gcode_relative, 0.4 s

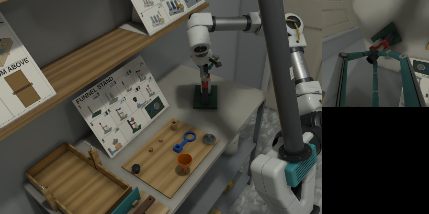R 632 -225 222, 33 -49 -81, 51 81 -29, 25, tips 0 -20 199, 13 7 197, -19 11 199. Base. Camera -93 604 925, 62 -47 -64, -67 -74 -10

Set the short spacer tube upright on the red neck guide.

G91 G1 X0.4 Y0.2 Z-15.4 A0.0 B0.0 C0.0 S10.1
